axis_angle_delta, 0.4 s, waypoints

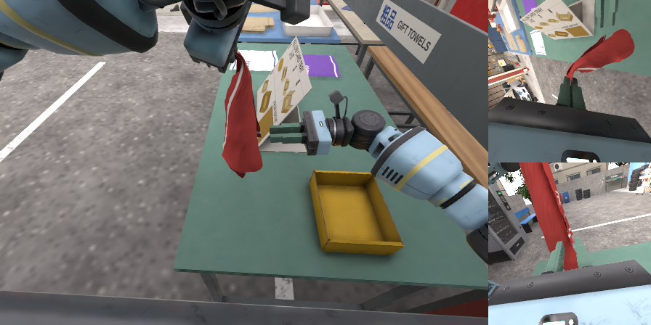R 556 -51 1041, 0 100 -10, 100 0 1, 22. L 520 47 1245, 70 0 -71, -67 34 -66, 2. Base. Camera 143 4 1396, 66 3 -75, 5 -100 0

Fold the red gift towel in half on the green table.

right position: 0.2 0.7 0.0; rotation: 0.46 0.18 -0.87 0.2
left position: 0.0 0.0 0.0; rotation: 0.31 -0.54 -0.78 0.1; gripper: 0.0
base: 0.0 0.0 0.0
